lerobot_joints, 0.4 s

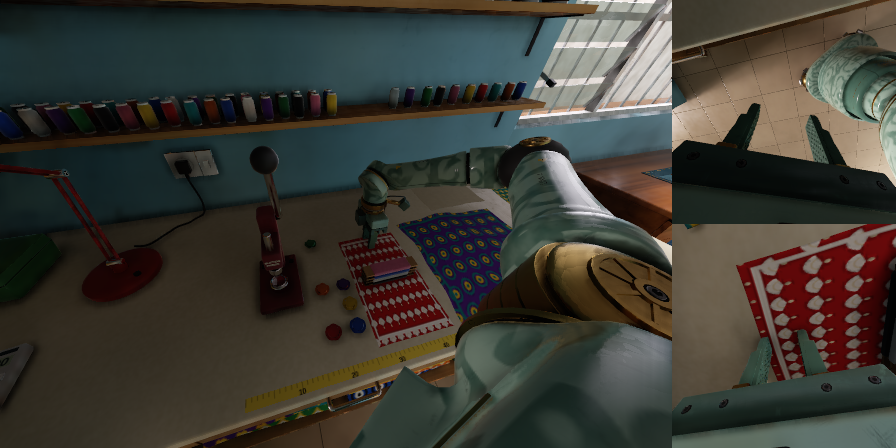R joints 108 79 -117 98 -115 82 -64, 445 -482 154, 1 0 -100, -86 50 -1, 34. L joints 81 64 -65 144 133 -125 67, 334 239 266, 0 0 -100, -82 -57 1, 59. Torso joints 248. Base. Head -45 40. Camera 164 -60 633, 54 -54 -64, -71 -71 0
{"right_j1.pos": 108.5, "right_j2.pos": 78.9, "right_j3.pos": -117.3, "right_j4.pos": 97.9, "right_j5.pos": -115.1, "right_j6.pos": 81.7, "right_j7.pos": -64.2, "right_grip.pos": 31, "left_j1.pos": 80.7, "left_j2.pos": 63.9, "left_j3.pos": -65.3, "left_j4.pos": 144.0, "left_j5.pos": 133.4, "left_j6.pos": -125.2, "left_j7.pos": 66.9, "left_grip.pos": 54, "t1.pos": 248.4, "forward.pos": 0.0, "left.pos": 0.0, "turn_left.pos": 0.0, "pan.pos": -45.0, "tilt.pos": 39.9}

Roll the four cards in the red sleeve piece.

{"right_j1.pos": 108.2, "right_j2.pos": 79.1, "right_j3.pos": -117.4, "right_j4.pos": 98.6, "right_j5.pos": -115.5, "right_j6.pos": 81.2, "right_j7.pos": -63.5, "right_grip.pos": 22, "left_j1.pos": 80.9, "left_j2.pos": 63.8, "left_j3.pos": -65.3, "left_j4.pos": 144.0, "left_j5.pos": 133.6, "left_j6.pos": -125.3, "left_j7.pos": 67.1, "left_grip.pos": 54, "t1.pos": 248.1, "forward.pos": -0.1, "left.pos": -0.2, "turn_left.pos": 0.0, "pan.pos": -44.9, "tilt.pos": 39.9}
